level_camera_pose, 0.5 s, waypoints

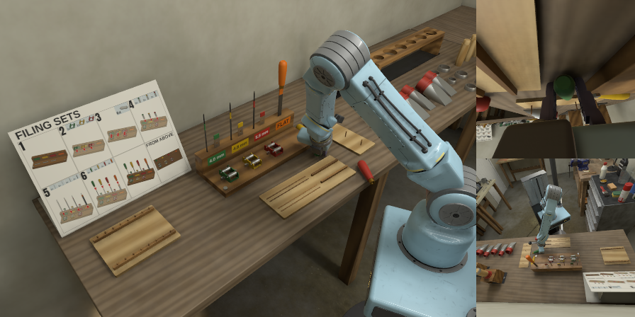R 273 802 1011, 24 90 37, -84 0 54, 27. Camera 819, -1 63 77, 100 1 0
R568701503524590537416500554027

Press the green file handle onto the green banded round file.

R568699503523590537416500554000
